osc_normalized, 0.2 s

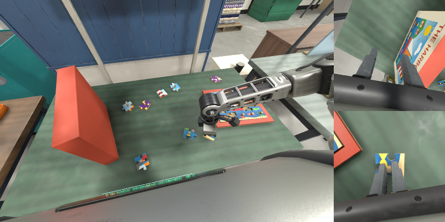R 277 -255 49, -13 -29 -95, -91 40 0, 10. L 410 399 347, 0 1 -100, 38 -92 0, 44. Base. Head -11 56. Camera 110 -14 543, 55 -11 -83, -19 -98 0

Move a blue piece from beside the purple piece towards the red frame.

[-0.001, -0.001, -0.043, 0.004, 0.001, 0.015, 1.00, 0.000, 0.000, 0.000, 0.000, 0.000, 0.000, 0.20, 0.000, 0.000, 0.000, 0.000, 0.000]
